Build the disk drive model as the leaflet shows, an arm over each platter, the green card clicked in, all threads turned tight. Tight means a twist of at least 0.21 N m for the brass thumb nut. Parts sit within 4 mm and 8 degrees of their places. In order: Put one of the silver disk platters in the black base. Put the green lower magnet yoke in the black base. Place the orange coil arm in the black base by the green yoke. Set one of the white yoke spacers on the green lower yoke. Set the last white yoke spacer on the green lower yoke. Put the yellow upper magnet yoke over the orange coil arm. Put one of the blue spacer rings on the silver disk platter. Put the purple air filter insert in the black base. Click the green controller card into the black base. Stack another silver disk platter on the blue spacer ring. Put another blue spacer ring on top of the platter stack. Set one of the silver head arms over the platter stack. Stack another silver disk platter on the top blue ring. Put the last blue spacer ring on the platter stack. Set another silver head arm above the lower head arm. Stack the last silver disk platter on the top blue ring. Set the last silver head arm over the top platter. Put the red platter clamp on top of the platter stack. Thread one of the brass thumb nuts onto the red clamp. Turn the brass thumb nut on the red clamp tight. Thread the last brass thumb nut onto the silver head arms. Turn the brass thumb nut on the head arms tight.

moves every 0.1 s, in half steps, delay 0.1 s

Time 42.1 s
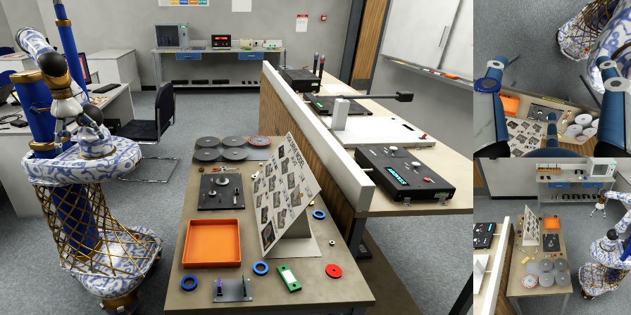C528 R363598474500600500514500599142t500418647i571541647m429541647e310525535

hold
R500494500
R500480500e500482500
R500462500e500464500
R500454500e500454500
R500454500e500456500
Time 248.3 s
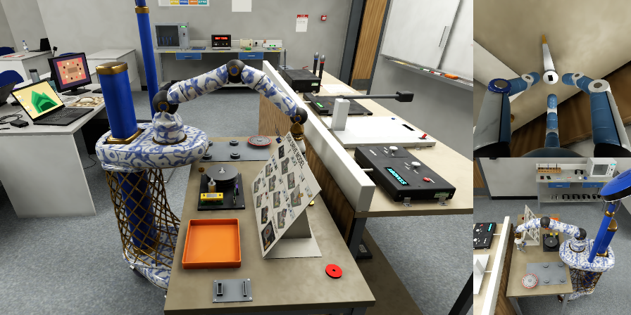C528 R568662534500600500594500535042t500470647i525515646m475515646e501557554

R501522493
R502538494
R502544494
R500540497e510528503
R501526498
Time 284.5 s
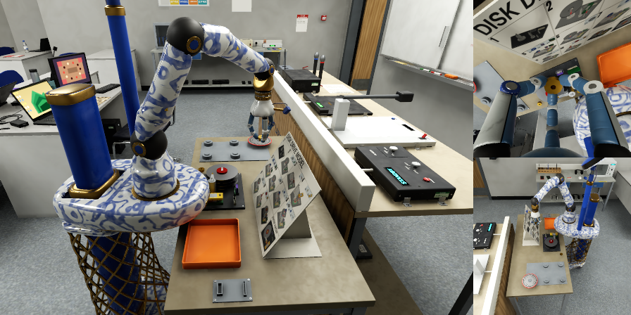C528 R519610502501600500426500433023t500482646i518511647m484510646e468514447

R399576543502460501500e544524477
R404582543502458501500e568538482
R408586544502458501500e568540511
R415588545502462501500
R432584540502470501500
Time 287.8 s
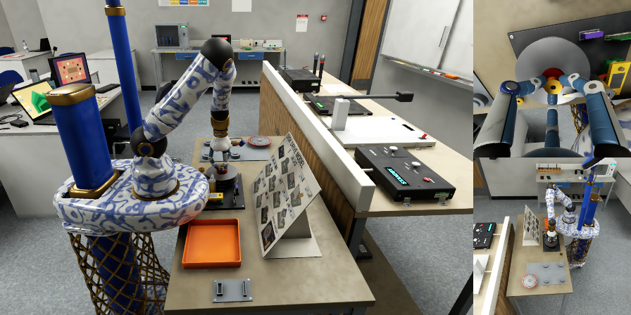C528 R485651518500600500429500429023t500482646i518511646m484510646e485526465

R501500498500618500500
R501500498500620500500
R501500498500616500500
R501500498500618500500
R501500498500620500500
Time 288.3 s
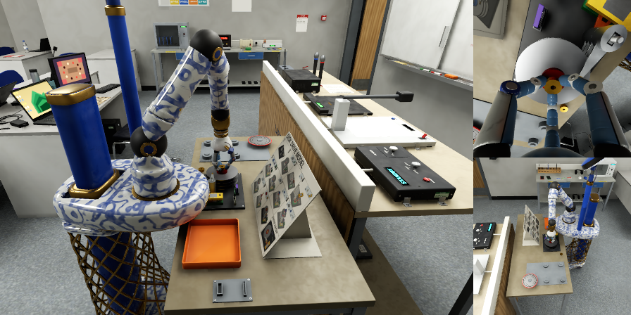C528 R485651518500600499407500537023t500482646i518511646m484510646e477522472

R500500497501618498500
R500500497501618498500
R500500497502616501500
R500500497502618501500
R498500499500618500500
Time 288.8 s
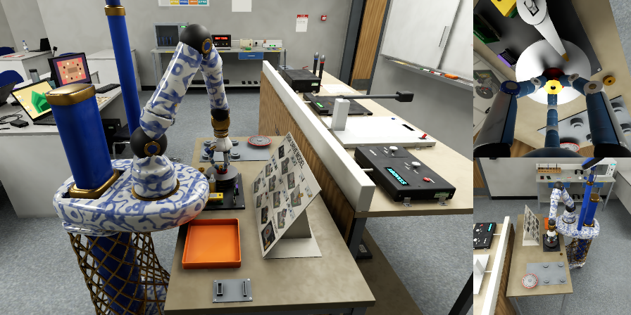C528 R485651518500600500477500597023t500482646i518511646m484510646e470519477

R498500499500616500500
R498498499502618501500
R498498499502618501500
R497500500500616500500
R497500500500616500500
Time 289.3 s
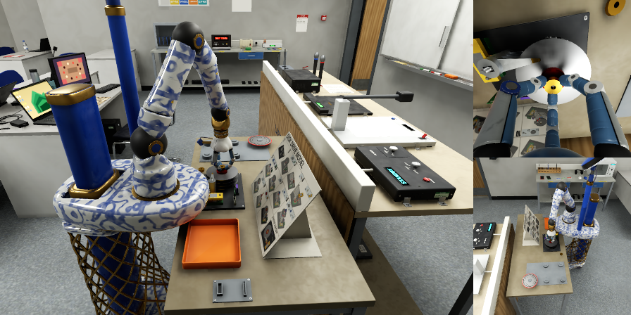C528 R485651517499600500574500567023t500482646i518511646m484510646e463518482

R497498500500618500500
R499498502500618500500
R499500502500616500500
R499498502501616498500
R499498502501618498500
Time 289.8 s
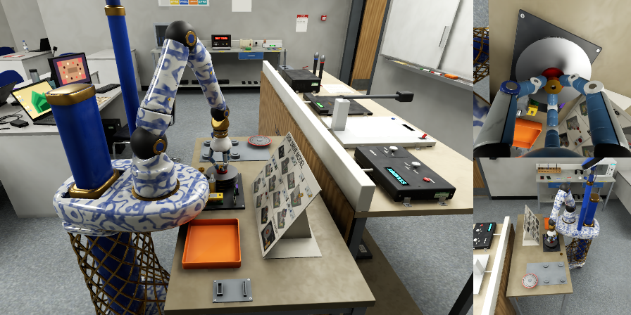C528 R484651518500600500595500469023t500482646i518511646m484510646e457518487

R499498502500620500500
R500498503500618500500
R502498501500616500500t501512495m514493493
R500498500501618498500
R502498501500618500500
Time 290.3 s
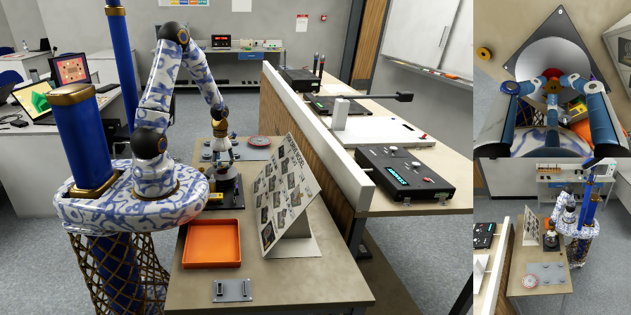C528 R484651518500600500518500402023t500482646i518511646m484510646e450519493

R502498501500618500500
R502498501500616500500
R500498500501608498500t501512494i482490490
R500498500500572500500t501512494
Rt501512494
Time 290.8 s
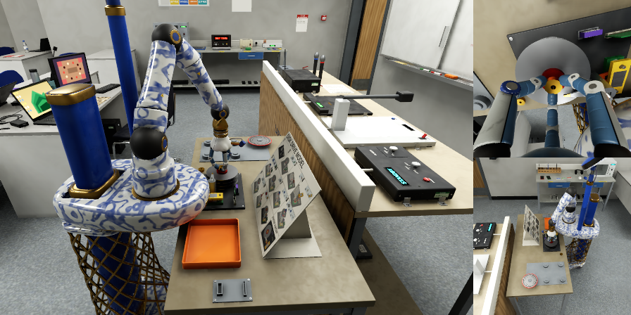C528 R485651519500600500424500435023t500482646i518511646m484510646e444521498

Rt501512495
Rt501512495
Rt501509496i486492493m510495495
R500496497t500503499i495497498m504498499
R501496496500496500500t500499500i501500500m500501500
R500496497500492500500i501501500m499501500
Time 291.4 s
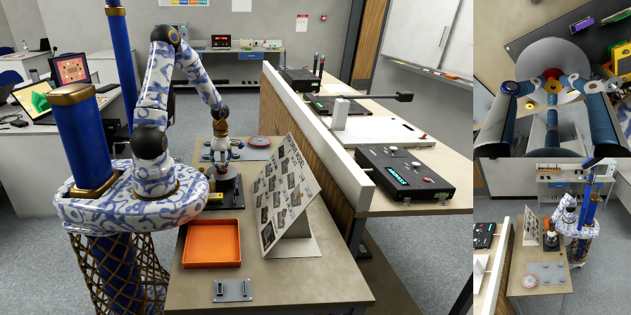C528 R485651518500600500424500435025t500480647i519511647m483510647e444521498

R500496497500480500500t500499499i502501499m499501499
R500498497500442500500t500498499m499501499
R500500497500404500500t500495499i504502500m496503499
R500500500500384500500t500494500i503502501m495503500
R500498500500380500500t500496501i502501501m496502501
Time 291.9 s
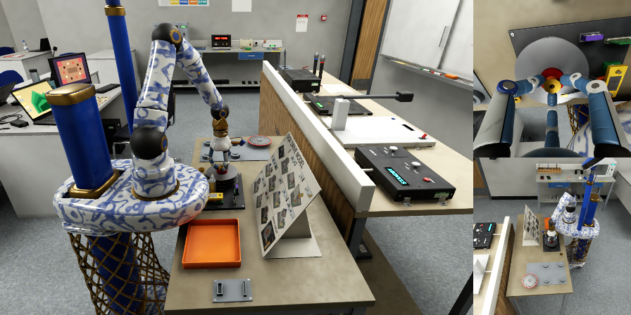C528 R485651518500600500465500406032t500476646i521513646m480512646e448519494

R500498500500380500500
R501500498500378500500
R500500500500380500500
R500500500500380500500
R500500500500382500500
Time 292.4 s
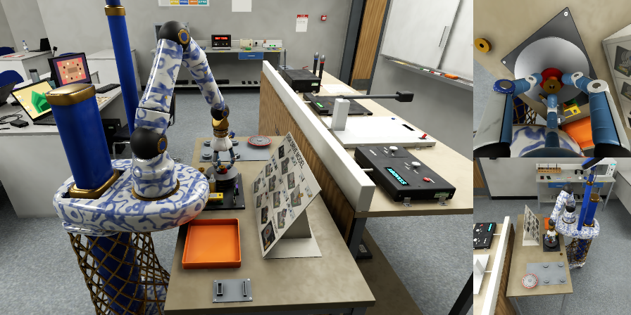C528 R484651518500600500567500426038t500473647i523513647m477514647e455518488

R501500498500380500500
R500498500500378500500
R500498500500378500500
R500500500500378500500
R500500500500382500500
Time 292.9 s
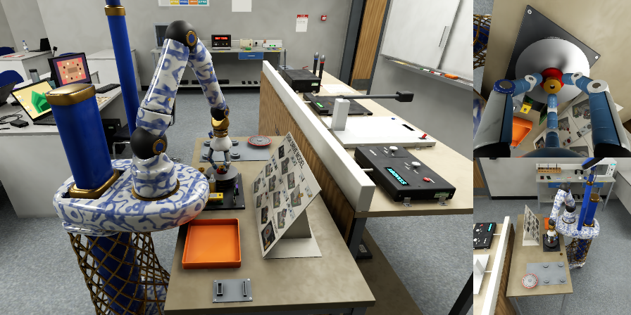C528 R485651518500600500597500526037t500473647i523513647m477514647e461518483

R500500500498380499500
R500500500498380499500
R500500500499378502500
R500500500499380502500
R501500498500380500500
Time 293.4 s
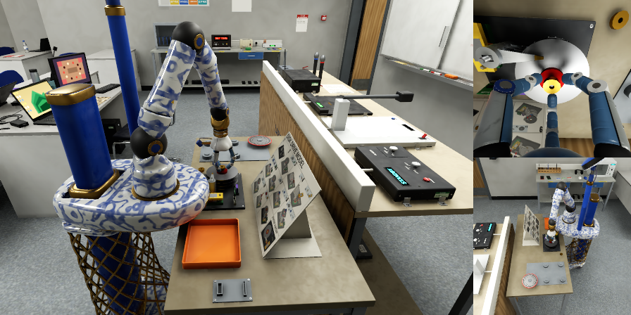C528 R485651518500600500522500598037t500473647i523513647m477514647e468519478

R500500500500380500500
R500500500498380499500
R500500500498380499500
R500500500500380500500
R498500499500380500500e525510479
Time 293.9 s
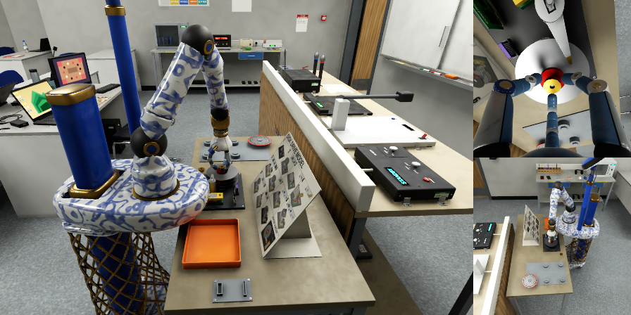C528 R485651518500600500417500555037t500473647i523513647m477514647e475521472

R500500500500380500500
R498500499498380499500
R501500498500380500500
R500500500500380500500
R500500500500382500500
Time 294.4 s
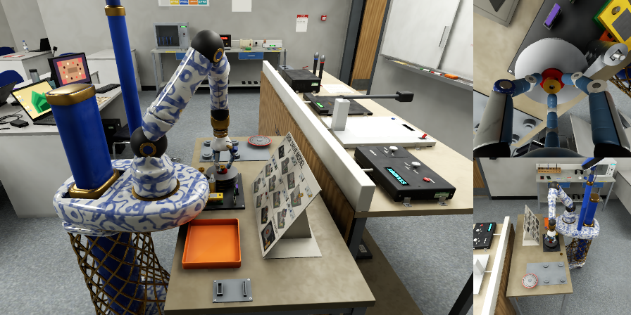C528 R485651518500600500408500461037t500473647i523513647m477514647e483525466

R500500500500380500500
R500500500500378500500
R500500500500386500500
R498500499500430500500
R498500499500474500500
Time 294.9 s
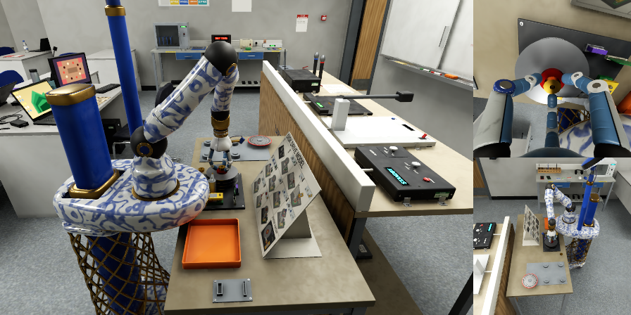C528 R485651518500600500486500401037t500473647i523513647m477514647e492531459

hold
R500500500500500500500
hold
Rt500504500i497498500m503498500
R500500500500502500500t500506500i495497500m505497500
R500500500500504500500t500506500
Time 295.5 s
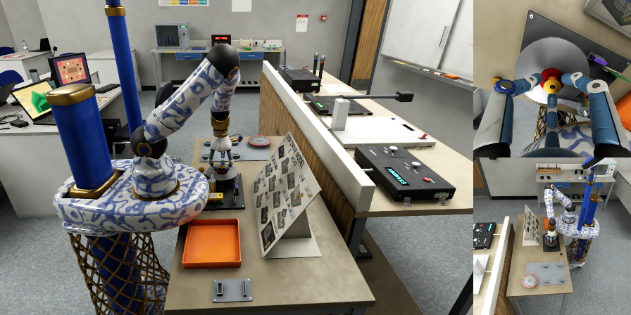C528 R485651518500600500490500400030t500478647i520511647m480512647e492531459

R500498500500506500500t500506500i495497500m505497500
R500498500500506500500t500502500i495497500m505497500
R501500498500508500500t500501499i499500499m505497499
R501500498500510500500t500507497i493496497m506496497
R500500500500512500500t500514494i485492492m514492492
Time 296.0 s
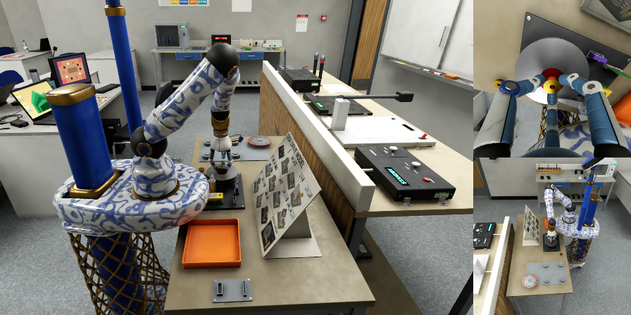C528 R485651518500600500484500401025t500479647i518510647m483510647e491531460

R500500500500518500500t500521490i477487486m521487486
R500500500500530500500t500516493i483490491m516490491
R500498497500546500500t500514493
R500498497500576500500
R501498498500602500500t500515493i482490490m517491491
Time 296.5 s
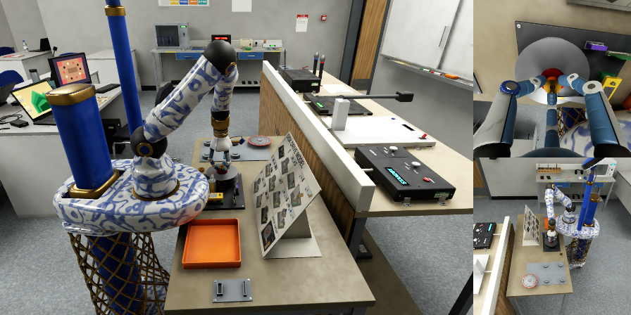C528 R485651518500600500442500419023t500480647i517509647m483509646e488528462

R500498500500614500500t500518492i480489489m519490489
R498498499500616500500t500519491i478488487m521488487
R498498499500618500500t500520490i477487485m522487486
R498498499500618500500
R498498499500618500500i477487486
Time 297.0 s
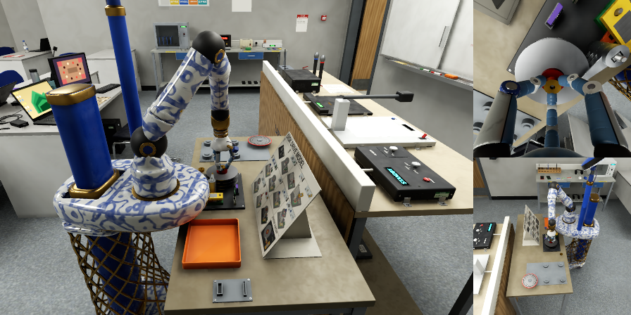C528 R485651518500600500400500500022t500481647i517510646m483509646e479523469

R498498499500618500500
R498498499500616500500
R498498499500616500500
R500498500502616501500
R500498500502618501500i478486486m523489486
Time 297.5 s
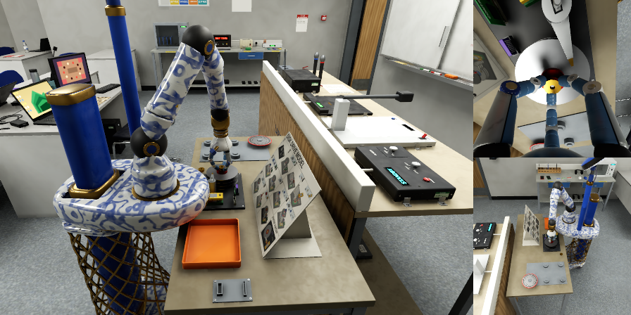C528 R485651518500600500452500588022t500481647i516510646m483508646e472520475

R500498500500616500500
R499498502500618500500
R499496502500618500500
R499496502500618500500
R499498502501616498500
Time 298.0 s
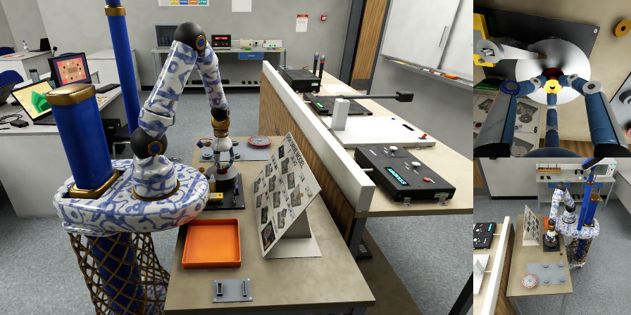C528 R485651518499600499553501585022t500481647i517510646m483509646e465519481

R500498500501616498500
R500496500503616500500
R500498500502616501500
R500498500500616500500
R502496501500618500500
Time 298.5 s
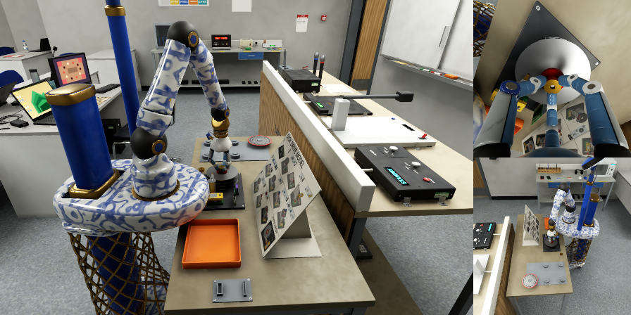C528 R484651518500600500599500486022t500481647i517510646m484509646e459518485

R502498501501618498500i478486486m523490486
R500498500501616498500
R500496500500616500500
R502498501500616500500
R501498498500616500500
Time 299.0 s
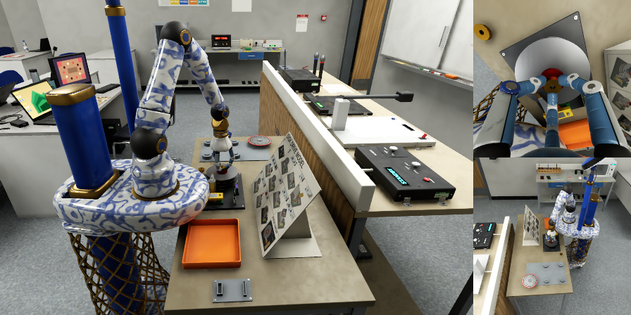C528 R484651518500600500536500407022t500481647i517509646m484510646e453519490

R501496498500616500500
R501498498500616500500
R501498498500616500500i476487486m521487487
R500498497500616500500
R500498497500608500500i475490486m520485487
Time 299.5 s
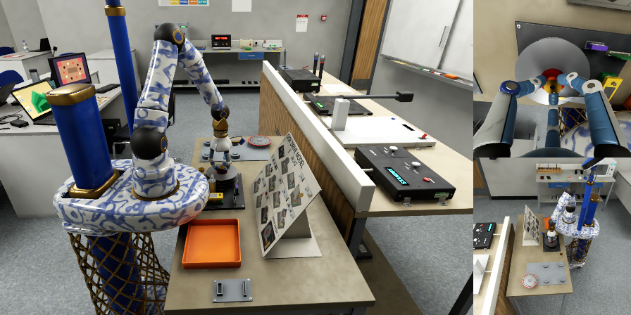C528 R485651518500600500445500416022t500481647i518506646m485512646e446520496

R498498499500572500500
Ri475492486m520483486
hold
Rt500516492i478495489m517484489
Rt500510496i486496494m511490494
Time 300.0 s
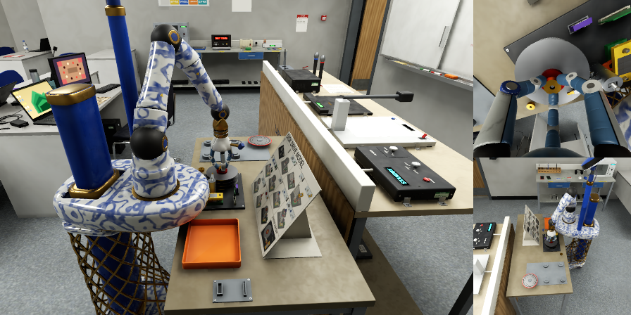C528 R485651518500600500422500438022t500481647i518507646m485512646e444521498

Rt500504498i495499498m504497498
R498498499500496500500t500499500i501500500m500501500
R498498499500490500500i501500500m500501500
R498498499500480500500t500499500i501500500m499501500
R500498500498446499500t500499499i501501499m499501499
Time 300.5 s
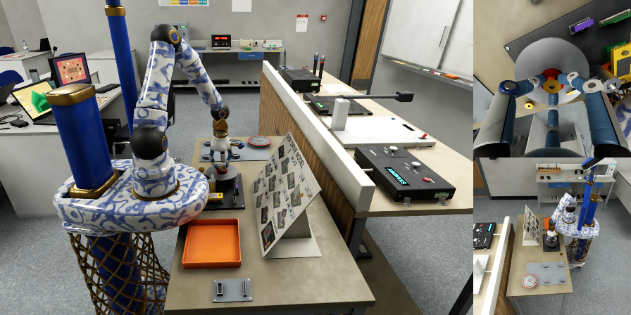C528 R485651518500600500427500432027t500478647i520508647m483513647e445521497

R500500500498410499500t500495499i504503499m495503499
R500500500500390500500t500495499i504504500m494502499
R500498500500384500500t500496500i503504500m496500500
R500498500500386500500t500499500i501503500
R500500500500384500500i500502500
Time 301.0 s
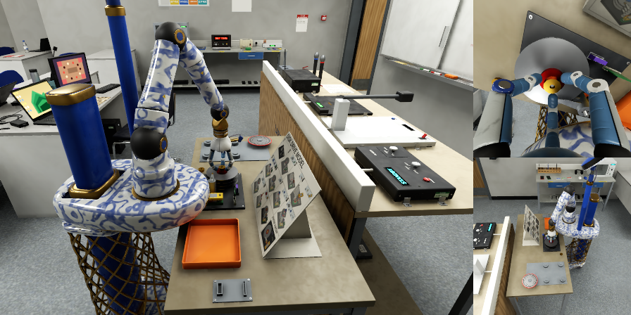C528 R484651518500600500511500401037t500473646i523512646m478514646e450519492

R501500498500384500500
R501498498500386500500
R500498500500384500500
R500500500500384500500
R500500500500386500500
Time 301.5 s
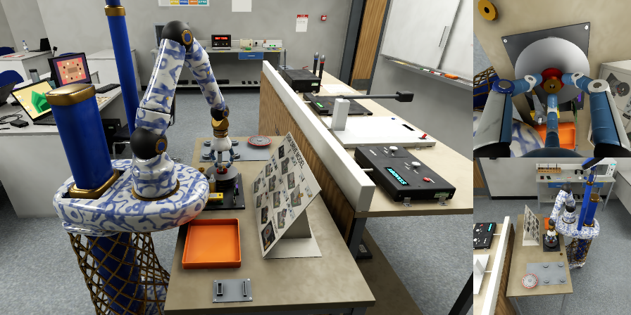C528 R485651518500600500592500460037t500473646i523513646m478514646e457518487

R500500500498386499500
R500500500498388499500
R500500500499386502500m499500500
R500500500499386502500
R500500500500386500500
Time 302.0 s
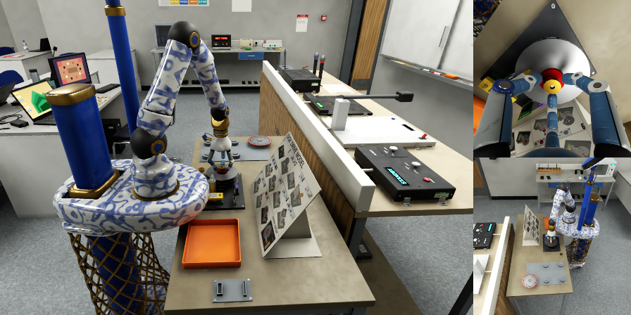C528 R485651518500600500581500558037t500473646i523513646m477513646e463518482

R500500500500384500500
R500500500500386500500
R501500498498386499500
R500498500498386499500
R500498500500384500500e521504483
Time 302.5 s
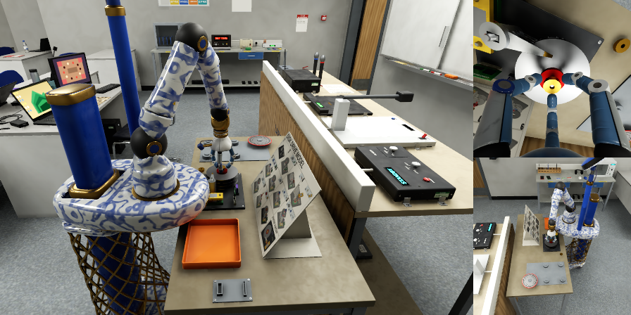C528 R485651518500600500491500600038t500473646i523513646m477513646e469519477

R500500500499386502500
R498502499498386499500
R500500500498384499500
R500500500500386500500
R500500500500386500500
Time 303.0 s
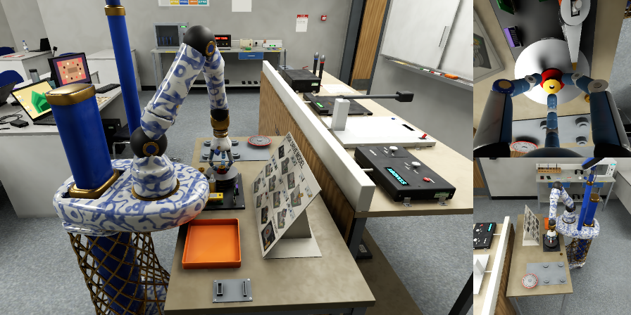C528 R485651518500600500405500532038t500473646i523513646m477513646e476521472

R500500500500386500500
R500500497498386499500
R500500500500386500500
R500500500500386500500
R500500500500386500500
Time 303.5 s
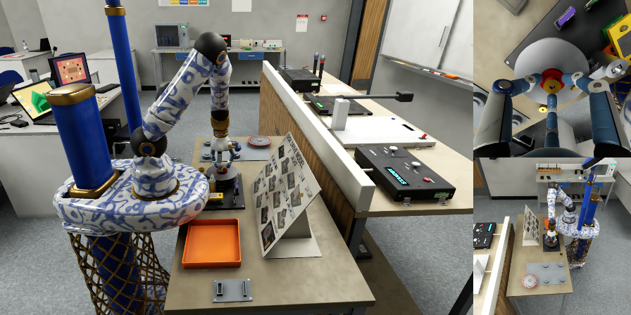C528 R485651518500600500418500443038t500473646i523513646m477513646e484526466

R498500499500386500500
R500500500500384500500
R501500498500394500500
R501500498500432500500
R498500499500474500500
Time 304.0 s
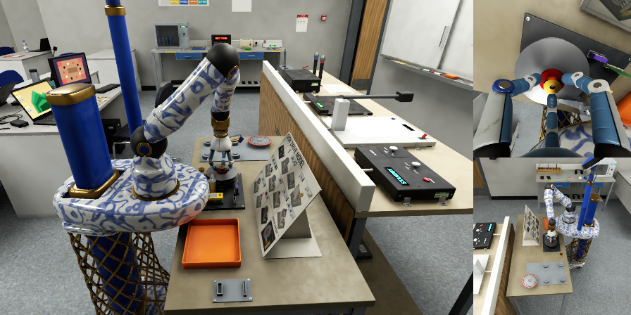C528 R485651518500600500494500400038t500473646i523513646m477513646e492532459

hold
hold
R500500500500504500500t500502500i498499500m502499500
Rt500504500i497498500m504498500
R500500500500504500500t500504500i496498500
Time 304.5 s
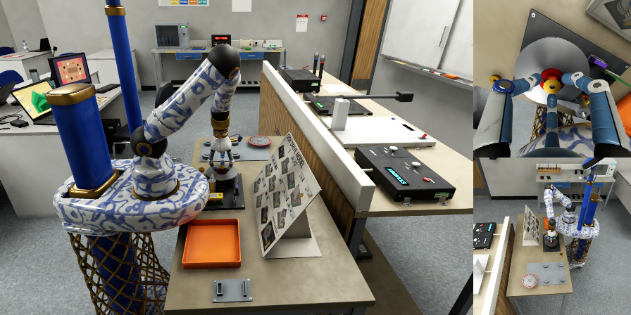C528 R484651518500600500495500400033t500476646i521512646m479512646e492532459

R500498500500506500500t500504500i496498500m504498500
R500498500500508500500t500504500i496498500m504498500
R500500500500510500500t500504500i496498500m504498500
R500500500500512500500t500499500i501500500m504498500
R500500500500518500500t500503499i496498499m503498499
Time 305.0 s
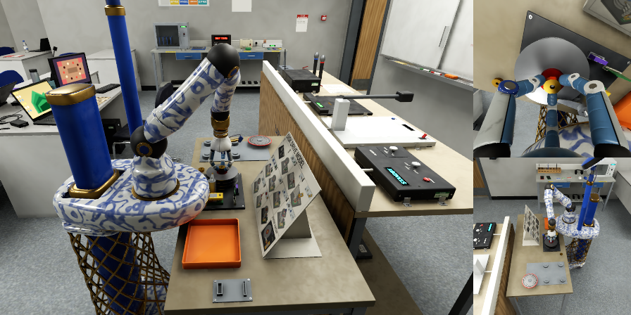C528 R485651518500600500487500401026t500479647i519510647m483511647e492531460

R500500500500530500500t500510496i487493494m511493494
R500500500500546500500t500514494i482491491m516490491
R500500500500576500500
R500498500500602500500
R500498500500614500500t500513494i482492490m517489490
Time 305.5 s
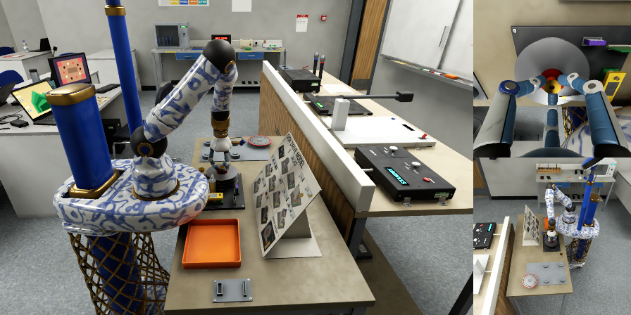C528 R485651518500600500437500422023t500481646i518509646m484510646e487528464

R500498500500618500500t500515493i479491489m519488488
R500498500500618500500t500517491i477490487m521486486
R500498500500618500500
R500498500500620500500t500517492
R500498500500618500500t500516492
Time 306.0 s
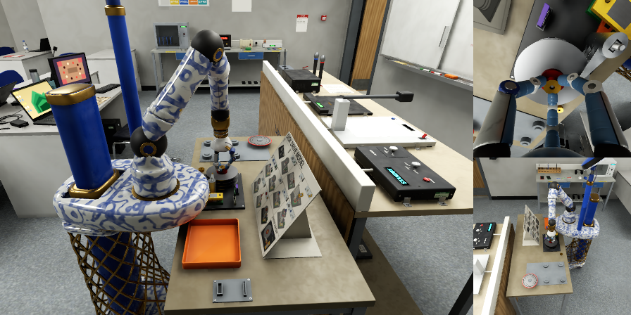C528 R485652518500600500404500528022t500481646i518509646m484510646e478523470

R500498500500616500500
R500498500500618500500
R500498500500618500500
R500498500500620500500
R500498500500618500500
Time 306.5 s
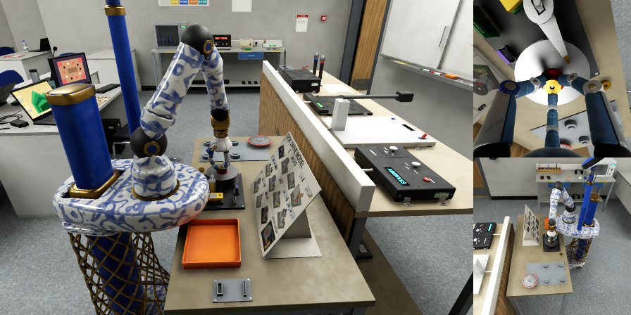C528 R485652518500600500469500595022t500481646i518509646m484510646e471520476

R500498500500616500500
R500498500500618500500i477491487
R500498500501618498500
R500498500501616498500
R500498500502618501500
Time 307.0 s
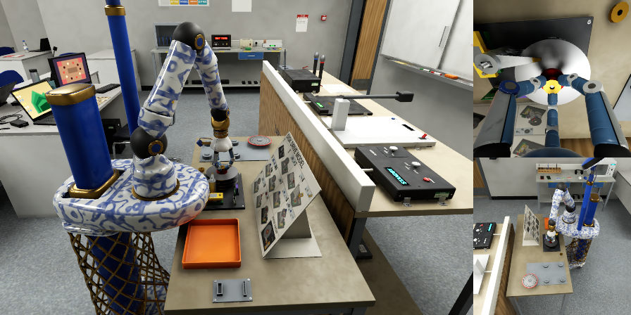C528 R484652518500600500575500566022t500481646i517509646m484510646e464519482

R500498500502618501500
R500498500500618500500
R500498500500618500500
R500498500500616500500
R501498498500616500500
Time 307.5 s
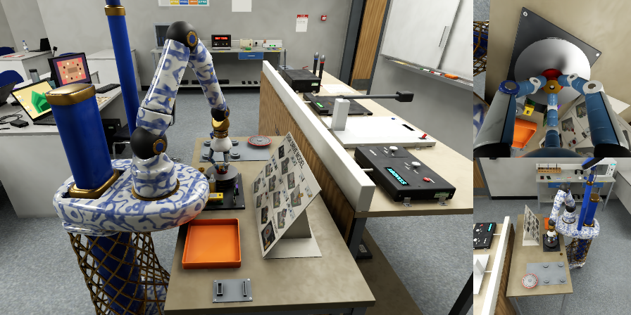C528 R485652518500600500597500476022t500481646i517509646m484510646e458518487

R500498500500618500500i477492487
R498498499501618498500
R498498499501618498500
R498498499500618500500
R498498499500620500500
